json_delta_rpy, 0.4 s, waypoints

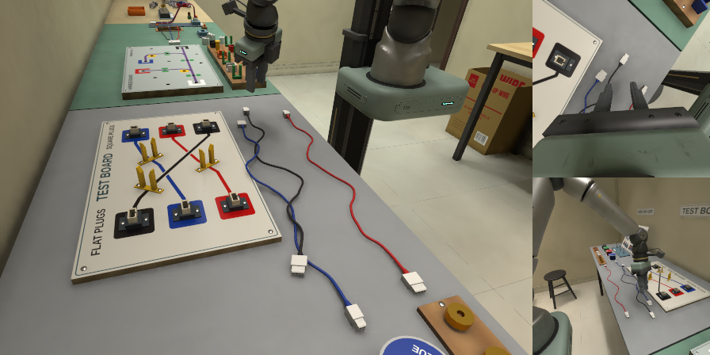R 83 -431 908, -32 4 -95, -59 77 23, 32. Camera 823 -648 1172, -78 27 -57, 30 95 4

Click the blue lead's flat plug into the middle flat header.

{"arm": {"position": {"x": 32.4, "y": -32.7, "z": -42.6}, "rotation": {"roll": -13.5, "pitch": 1.9, "yaw": -34.6}}}
